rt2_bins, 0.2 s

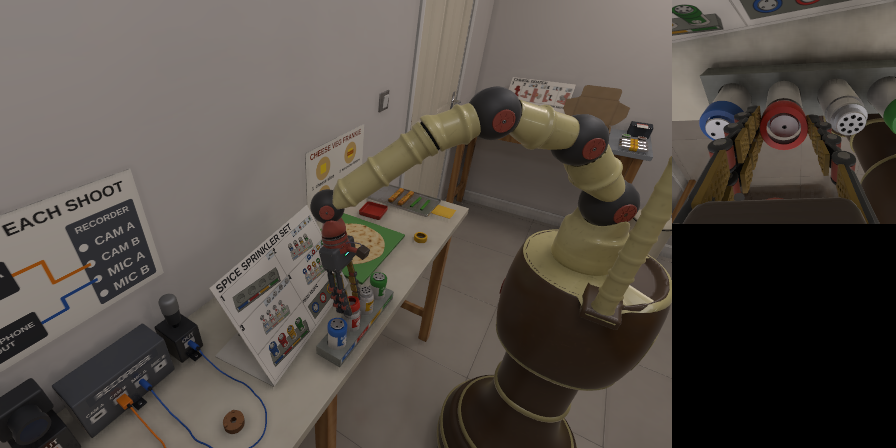R 525 459 984, -26 0 -97, 0 -100 0, 49. Base. Camera 162 1075 1695, 46 -70 -55, -83 -56 1

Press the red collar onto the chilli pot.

0 126 128 125 128 125 126 177 128 128 128
